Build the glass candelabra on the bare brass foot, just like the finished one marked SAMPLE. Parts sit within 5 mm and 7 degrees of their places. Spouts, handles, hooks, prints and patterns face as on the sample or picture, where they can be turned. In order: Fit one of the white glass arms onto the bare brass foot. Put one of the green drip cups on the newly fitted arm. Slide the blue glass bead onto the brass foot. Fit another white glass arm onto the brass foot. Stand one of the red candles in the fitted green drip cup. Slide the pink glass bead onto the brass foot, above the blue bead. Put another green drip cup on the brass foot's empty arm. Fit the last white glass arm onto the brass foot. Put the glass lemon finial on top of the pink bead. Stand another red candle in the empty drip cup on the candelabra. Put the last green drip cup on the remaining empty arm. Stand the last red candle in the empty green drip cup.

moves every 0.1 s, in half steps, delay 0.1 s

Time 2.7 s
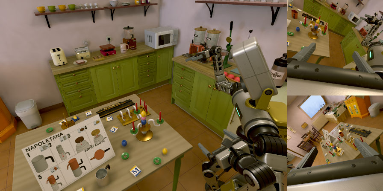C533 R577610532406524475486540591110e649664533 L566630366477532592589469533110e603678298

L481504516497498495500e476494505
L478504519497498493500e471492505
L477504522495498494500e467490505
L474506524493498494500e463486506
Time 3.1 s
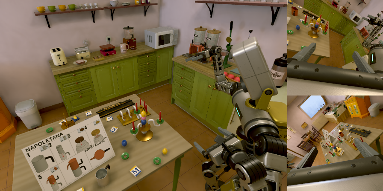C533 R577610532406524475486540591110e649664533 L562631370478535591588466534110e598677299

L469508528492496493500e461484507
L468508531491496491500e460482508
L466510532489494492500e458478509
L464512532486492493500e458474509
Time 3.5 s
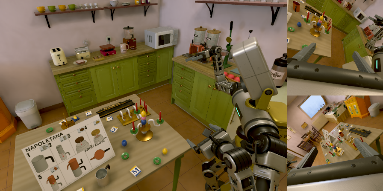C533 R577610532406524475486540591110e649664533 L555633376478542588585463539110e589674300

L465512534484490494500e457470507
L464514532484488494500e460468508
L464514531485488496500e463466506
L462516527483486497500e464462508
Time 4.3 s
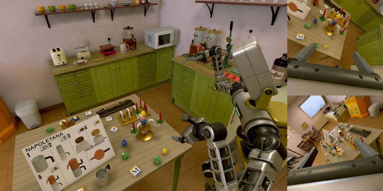C533 R577610532406524475486540591110e649664533 L539639389465564568572472563110e572658304

L460514504483480506500e483458501
L462512500485480505500e486460502
L465510497485480505500e487464502
L465508492486480507500e491464500
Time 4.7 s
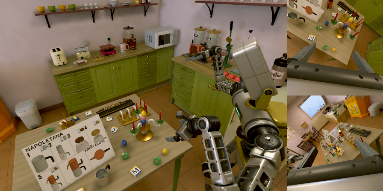C533 R577610532406524475486540591110e649664533 L530642389453570553562483576110e568649305

L466508490488480508500e496464497
L470506488490482507500e498468496
L474502488490486507500e496478500
L479502488492488506500e496482502
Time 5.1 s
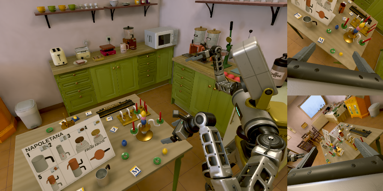C533 R577610532406524475486540591110e649664533 L523644387443572539551494586110e567642304

L481500489494490505500e501480497
L485500492495492504500e501484497
L490500494497494504500e501492497
hold
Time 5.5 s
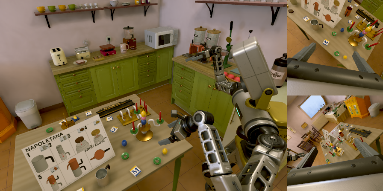C533 R577610532406524475486540591110e649664533 L519644385438571532545500589110e567638304

hold
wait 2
R497500499
R494502496499500498500
R487506491500498496500e494500501
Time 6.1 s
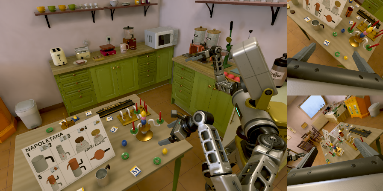C533 R576610532406524475486540591110e649664533 L519644385437571531545500590110e567638304

R481510487500498496500e485500501
R476512483499498494500e483500501
R472514478498496492500e481498502
R467516473500496491500e479496501 L500500500
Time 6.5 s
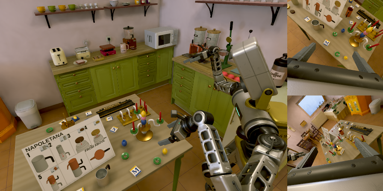C533 R572612528408528473486541590110e647664533 L519644385437571531545500590110e567638304

R461518470500496491500e476496500
R459520464502496490500e474494501
R458520458503496488500e470492503
R458522454503496488500e468490502
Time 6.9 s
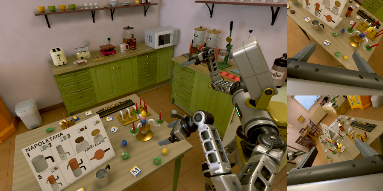C533 R563616521411536470486541590110e642663534 L519644385437571531545500590110e567637304

R457522452505496487500e466486503
R457524447507496488500e468488502
R459524446507496488500e465484501
R463526445507496488500e467482500
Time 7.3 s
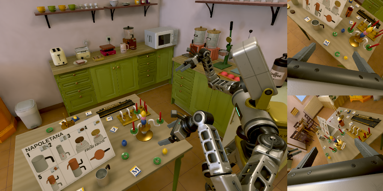C533 R555620512416544470488539591110e635660534 L519644385437571531545500590110e567637304

R464528444510496489500e467480500
R467528445513498490500e466478498
R472528447515498489500e469474499
R476528449515498489500e471472500
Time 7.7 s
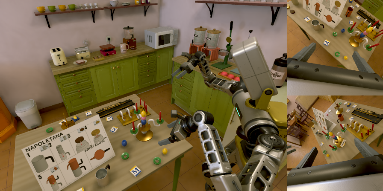C533 R546627498421555472489531594110e627656534 L519644385437571531545500590110e567637304

R479528455515500490500e477472502
R482528458514500493500e480472501
R486528462514502493500e479472499
R489528468514502493500e479474497
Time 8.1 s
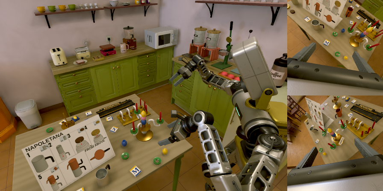C533 R542633488426564479491521597110e621649534 L519644385437571531545500590110e567638304

R489526472514502493500e485474501
R491524477515502495500e487472500
R496522482513502496500e488478499
R498520486512502497500e490480498
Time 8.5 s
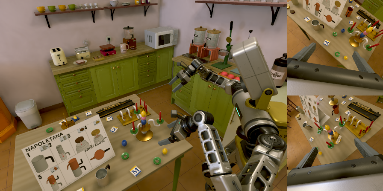C533 R540639482428569489494510599110e617643534 L519644385437571531545500590110e567637304

R497518488510502498500e493480499
R497516493510502498500e496484502
R499512494508502498500e496488500
R500508496506500499500e497488499
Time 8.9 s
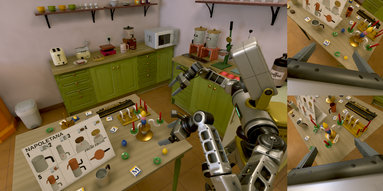C533 R539643480430571495496503600110e616639534 L519644385437571531545500590110e567638304

R499506498e499490498
R500504500502502499500
hold
R500500500500500500500
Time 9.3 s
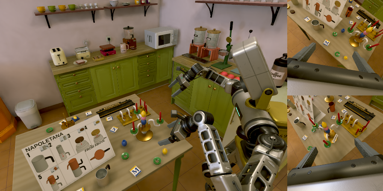C533 R539644480430571497496500600110e615637534 L519644385437571531545500590110e567637304

hold
hold
B499500499
B494500492
B485500480
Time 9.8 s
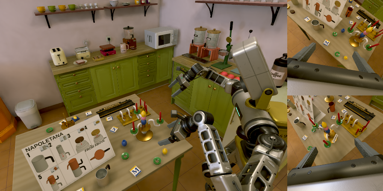C533 R539644480430571497496500600110e615637534 L519644385437571531545500589110e567637304

L503498501 B475501467
R505498502 B465501455
L503498501 B457502444
B451503436
